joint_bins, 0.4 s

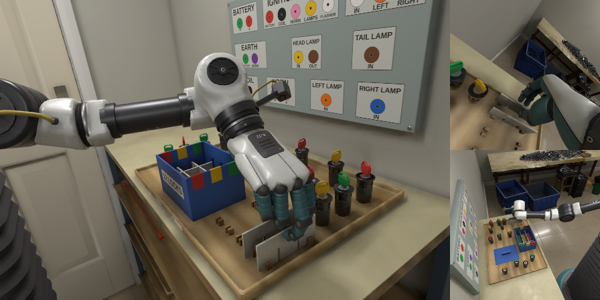R joints 49 24 39 -23 -78 77, 544 -585 920, 0 -6 -100, -1 -100 6, 8, tips 15 35 124, 24 58 125, 6 58 125, -10 41 66, -22 38 60. Torso joints 391. Base. Camera 318 -825 1163, 47 81 -35, 84 -54 -11

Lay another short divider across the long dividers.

128 128 126 128 130 129 0 128 130 128 128 126 128 128 125 128 128 128 128 128 128 128 128 128 128 128
